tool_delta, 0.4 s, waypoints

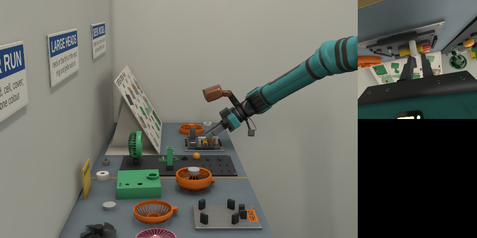R 115 461 1514, -81 59 0, 1 1 -100, 20. Base. Camera 509, 0 26 97, 100 -1 0

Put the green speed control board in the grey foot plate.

R459536498499501501503 B500500500
